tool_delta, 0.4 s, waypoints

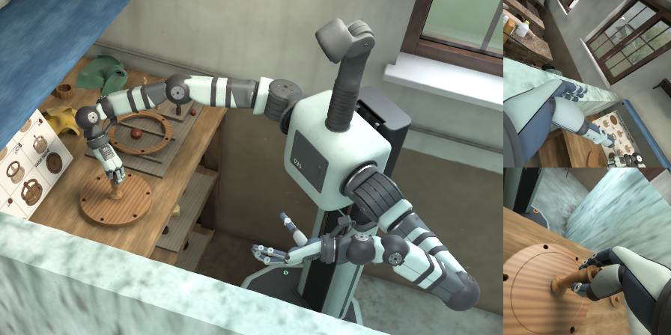R -278 1438 1320, 1 100 1, 67 0 -74, 21, tips 13 21 104, 20 55 105, 4 55 105, -8 36 47. L 145 1107 879, -80 -10 59, 60 -25 76, 81, tips 13 10 103, 18 -89 104, 3 -89 105, -11 -90 102. Base. Camera 1553, 7 72 70, 100 -9 0

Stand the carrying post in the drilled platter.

R499502503500500549485t500520494i499489497m500491497r500501499 L500499501 B500500500
